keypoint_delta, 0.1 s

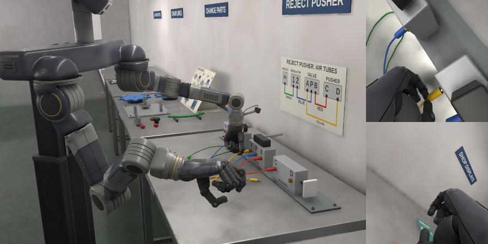R 100 403 838, 57 79 -22, 81 -59 2, 14, tips 17 26 106, 17 67 107, 6 44 75, -10 40 66, -22 39 59. L 227 588 1645, 14 82 -56, 25 -57 -78, 0, tips 17 -37 108, 19 -53 110, 6 -43 74, -10 -41 66, -21 -39 60. Base. Camera 631, -1 25 97, 100 4 0

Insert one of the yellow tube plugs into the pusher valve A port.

R500500500t500500499i500500500m500500500r500500500l500500500 L506498503503499500501499499t501492494i501509493m500500498r500500498l500500498
